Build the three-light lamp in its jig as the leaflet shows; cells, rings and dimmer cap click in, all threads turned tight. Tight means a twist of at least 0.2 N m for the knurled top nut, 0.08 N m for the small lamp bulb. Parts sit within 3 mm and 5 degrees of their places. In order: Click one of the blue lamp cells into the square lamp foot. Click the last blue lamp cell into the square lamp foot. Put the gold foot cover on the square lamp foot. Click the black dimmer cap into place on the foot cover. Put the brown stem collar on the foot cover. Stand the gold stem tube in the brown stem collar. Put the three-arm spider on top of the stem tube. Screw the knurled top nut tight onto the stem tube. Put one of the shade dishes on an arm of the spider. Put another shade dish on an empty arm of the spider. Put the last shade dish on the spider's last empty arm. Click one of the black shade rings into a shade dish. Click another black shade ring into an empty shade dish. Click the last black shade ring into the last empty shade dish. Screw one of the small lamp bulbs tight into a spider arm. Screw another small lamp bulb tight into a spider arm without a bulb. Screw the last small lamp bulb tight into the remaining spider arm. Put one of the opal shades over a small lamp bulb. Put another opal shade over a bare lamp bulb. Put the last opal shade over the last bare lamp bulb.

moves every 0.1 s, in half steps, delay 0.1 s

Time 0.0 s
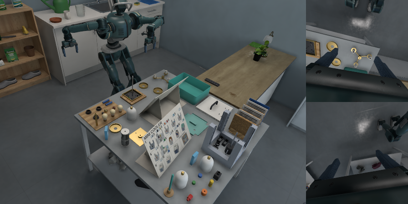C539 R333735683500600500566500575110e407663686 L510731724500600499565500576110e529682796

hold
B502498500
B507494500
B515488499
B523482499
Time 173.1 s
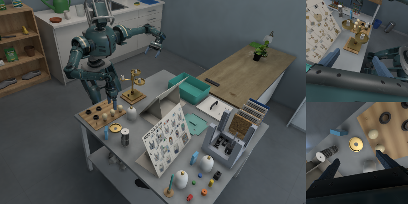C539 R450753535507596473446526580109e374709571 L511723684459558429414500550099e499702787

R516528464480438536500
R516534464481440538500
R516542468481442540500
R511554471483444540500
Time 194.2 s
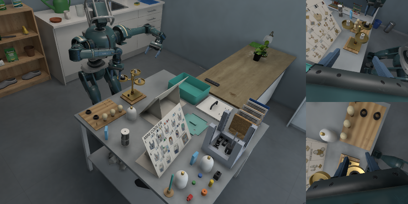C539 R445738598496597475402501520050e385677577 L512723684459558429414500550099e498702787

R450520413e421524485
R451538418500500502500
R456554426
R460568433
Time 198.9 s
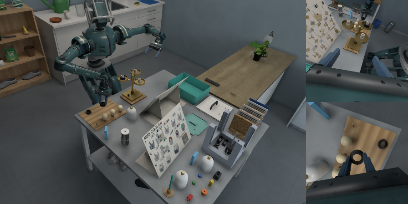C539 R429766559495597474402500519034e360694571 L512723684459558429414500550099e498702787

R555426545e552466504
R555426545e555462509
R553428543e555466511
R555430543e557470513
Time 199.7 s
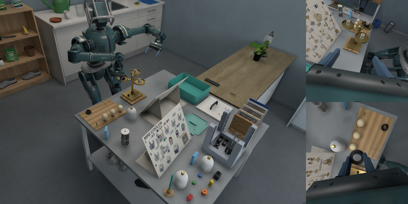C539 R453737578495597475402500519034e385679576 L512723684459558429414500550099e498702787

R577492564
R579498564498500500500
R579502564e585498550
R579502564e580500556
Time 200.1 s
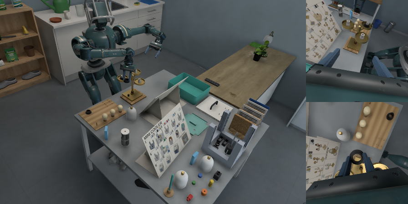C539 R469733592495597475402500519034e404677584 L512723684459558430414500550099e498702787

R577500564e575504561
R568500556e564506558
R553500545
R535500528
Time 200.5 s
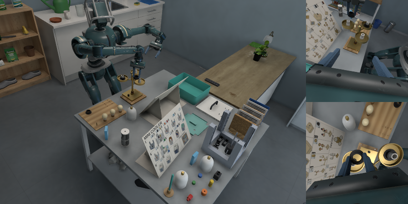C539 R488733607495596474402500520034e421678598 L512723684459558430414500550099e498702787

R520500515
R509500505
hold
R500500500
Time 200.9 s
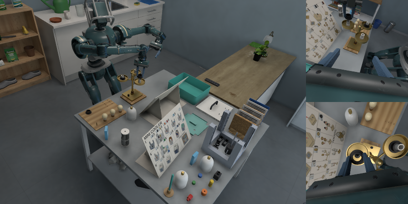C539 R494733612495596474402500519034e426679603 L512723684459558429414500550099e498702787

hold
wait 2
R498510498
R498520496
R498520498
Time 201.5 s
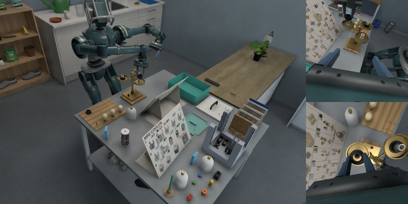C539 R494734611495596474402500519034e426680602 L512723684459558429414500550099e498702787

R500516500502500500500
R500512500
R500512500
R500512500
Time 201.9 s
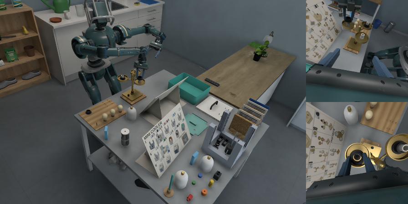C539 R494738611495597475402500519034e426682602 L512723684459558429414500550099e498702787

R500512500
R500508500
hold
hold
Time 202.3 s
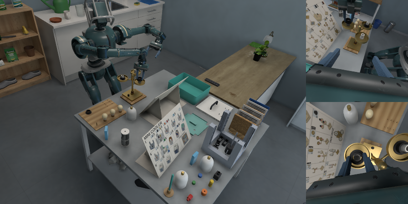C539 R494740611495597475402500519034e426683601 L512723684459558429414500550099e498702787

R500506500
R500514500
R500518500
R500518500
R500518502
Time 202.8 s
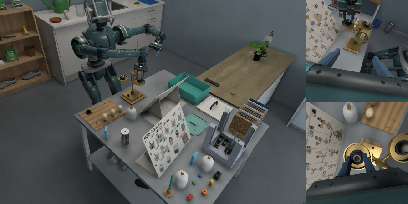C539 R494742611495597475402500519034e426684601 L512723684459558429414500550099e498702787

R500518500
R500518500e504502502
R500518500
R500524500
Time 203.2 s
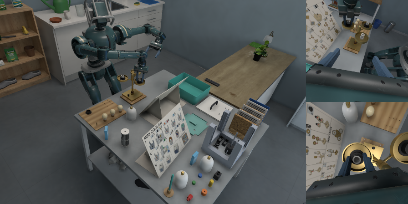C539 R494745611495597475402500520034e426685601 L511723684459558429414500550099e498702787

R500530500
R500530500
R500526500
R500514500
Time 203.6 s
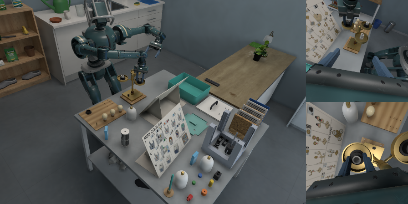C539 R494746611496596474402501520034e426685601 L511723684459558429414500551099e498702787

R500502500
R500498500
R500494500
hold
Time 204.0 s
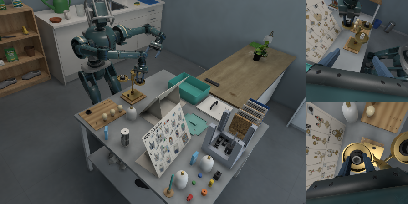C539 R494746611496597475402501520034e426685601 L512723684459558429414500550099e498702787

hold
R500496500500500500516
R500498500
R500496500
R498492500
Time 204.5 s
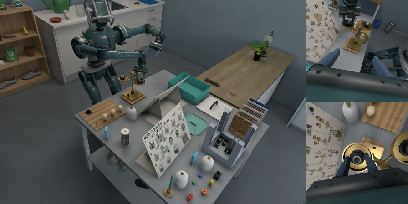C539 R494745611496597475402502520048e426685601 L512723684459558429414500550099e498702787

R496474500
R489462495
R456468477e462472467
R424482459e433474440
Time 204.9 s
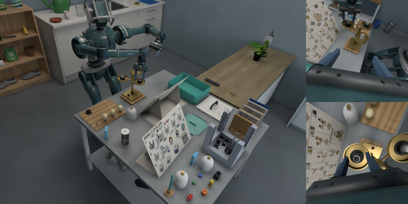C539 R493740611496597475402501520050e425683600 L512723684459558429414500550099e498702787

R409492451e419484432
R407498451e415490438
R405500448e410494443
R405502450e409498451
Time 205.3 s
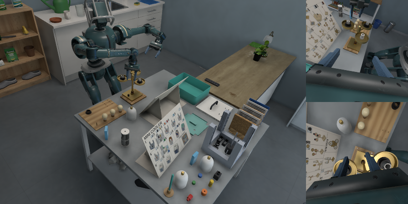C539 R474737601497597475402502519050e408678586 L512723684459558429414500551099e498702787

R407502451e408500459
R407504451
R409516453
R409528453500500502500
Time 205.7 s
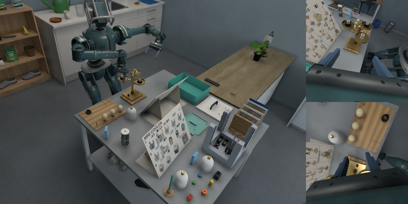C539 R454738591496597475402501519050e387678577 L512723684459558429414500550099e498702787

R415542456
R424554461e421528489
R428562463e422532493
R428564463e426532499
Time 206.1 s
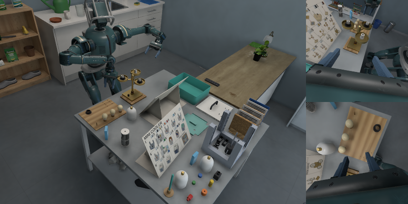C539 R435747581496597475402501519050e367685572 L512723684459558429414500550099e498702787

R428564463e425534503
R428564463
R428566463
R428564463
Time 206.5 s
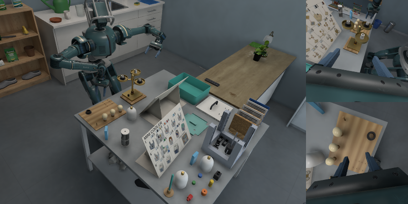C539 R419761572496597475402501519050e349693573 L512723684459558429414500550099e498702787

R430562463
R432562464
R445550471
R458536479
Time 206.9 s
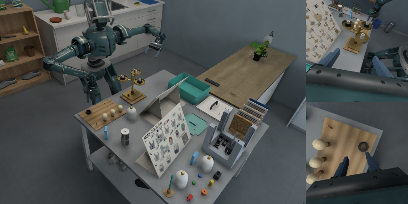C539 R403776564496597475402500519050e335699577 L512723684459558429414500550099e498702787

R475522487
R487512494
R494504497
R498502498
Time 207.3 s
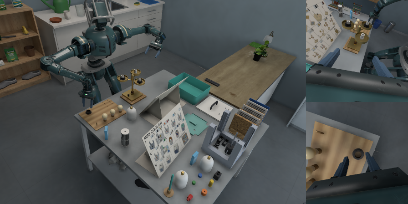C539 R397782561495597474402500519050e330701580 L512723684459558429414500550099e498702787

hold
hold
hold
R502512502
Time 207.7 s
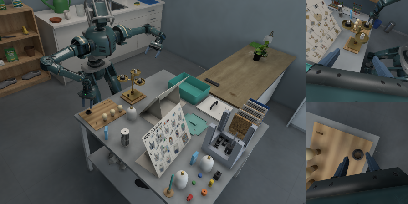C539 R396782561495597474402500519050e329701580 L512723684459558429414500550099e498702787

R502526502
R502540502
R502544500502500500500
R500538502
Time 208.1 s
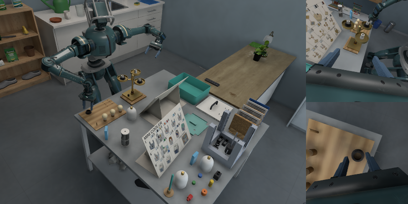C539 R397788561495597475402500519050e332702579 L512723684459558429414500550099e498702787

R500528502
R500516500
R500508498
R500504500
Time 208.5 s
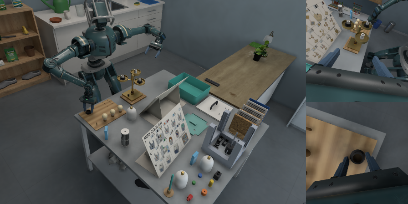C539 R397794561495597475402500519050e335703577 L512723684459558429414500550099e498702787

hold
hold
R500500500
R500500500500500500460
R500500500500500500460
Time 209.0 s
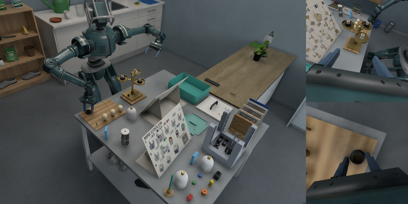C539 R397794561495597475402500519050e335703577 L512723684459558429414500550099e498702787

R500500500500500500460
R500500500500500500464
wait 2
R500498500
R500486500
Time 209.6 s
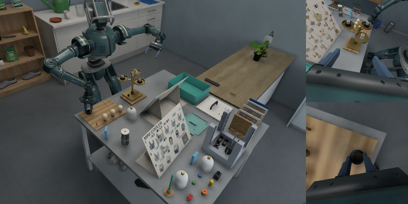C539 R397794561495597475402500519035e335703577 L512723684459558429414500550099e498702787

R502472500
R509454507
R518440518
R534434534
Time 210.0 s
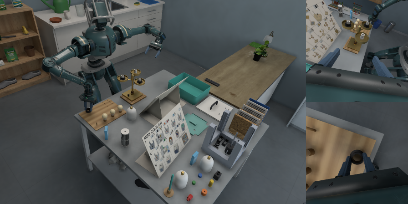C539 R398788562495597475402500519035e333702578 L512723684459558429414500550099e498702787

R549432548
R556432555
R556432555500500502500
R556432555
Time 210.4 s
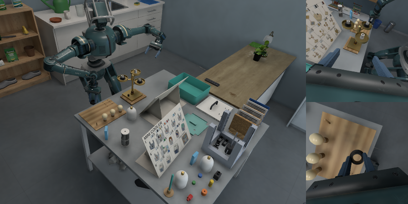C539 R407773572495597475402500519035e339700576 L512723684459558429414500550099e498702787

R556432555500500500500e568466484
R556432555e574460489
R554432555
R556432555
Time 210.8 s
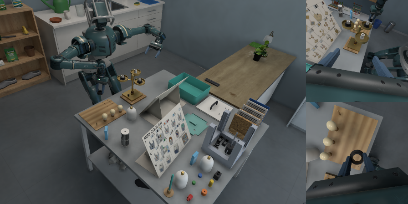C539 R418759582495597475402500519035e354692572 L512723684459558429414500550099e498702787

R556432553
R556434555
R558438557500500500500
R563448562e586456522
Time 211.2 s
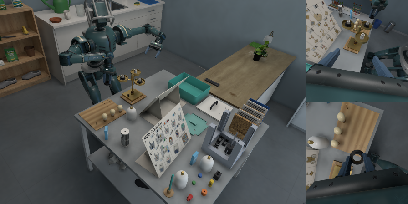C539 R432742596495597475402500519035e371684572 L512723684459558430414500550099e498702787

R567462566e591460531
R570478571
R572492571
R574498571
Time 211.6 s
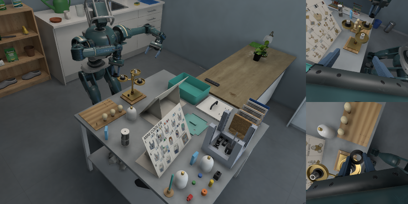C539 R447733611495597475402499519035e392676579 L512723684459558430414500550099e498702787

R574502573
R574502575e585494561
R572500573e579494566
R574500573e574498571
